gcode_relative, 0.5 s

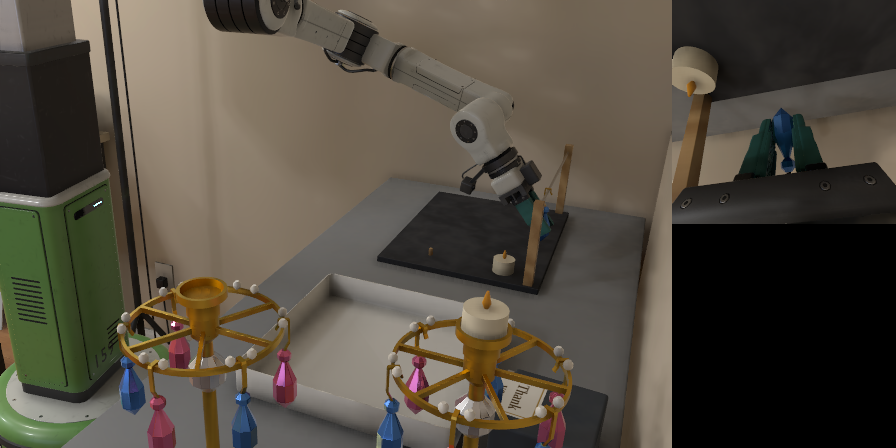R 819 191 884, 62 -10 -78, 16 99 0, 23. Base. Camera 759 -1019 1367, -24 89 -39, 96 27 1

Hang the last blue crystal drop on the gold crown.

G91 G1 X0.2 Y-0.8 Z14.5 A0.0 B0.0 C0.0 S16.9
